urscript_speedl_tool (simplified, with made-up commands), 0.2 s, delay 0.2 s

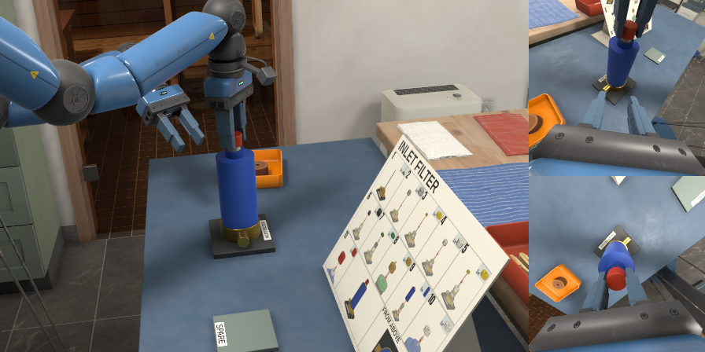R -83 479 1171, 0 100 0, -44 0 -90, 32. L -181 524 1276, 54 61 -57, -73 0 -68, 40. Base. Camera 695, -2 43 90, 100 5 0

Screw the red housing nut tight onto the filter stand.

right: speedl(in_tool([-0.001, -0.001, 0.000, 0.00, -0.01, 2.07]), a=5)
right: rq_move(189)
left: speedl(in_tool([0.000, 0.000, 0.000, 0.00, 0.00, 0.00]), a=5)
left: rq_move(147)
set_base([0.000, 0.000, 0.00])
